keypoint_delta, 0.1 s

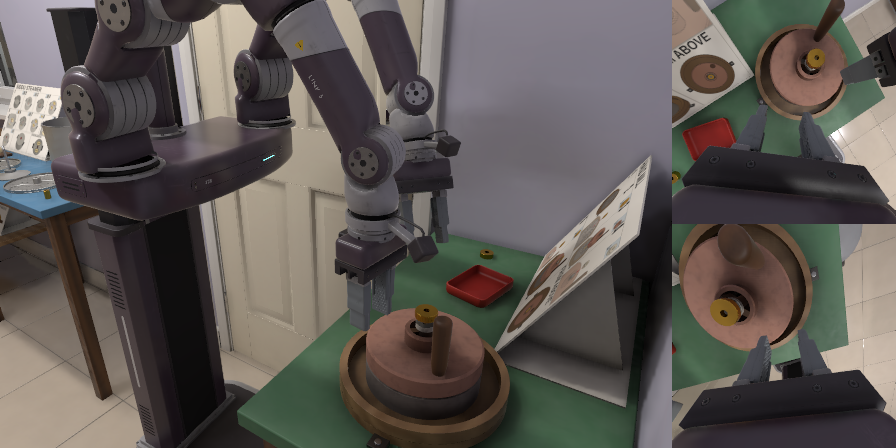R 44 375 542, 0 100 0, -67 0 -75, 39. L 139 325 673, 10 91 -40, -97 1 -23, 46. Base. Camera 515, -1 41 91, 100 1 0

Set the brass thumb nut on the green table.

R536480505503500510497500491 L500499500 B500500500
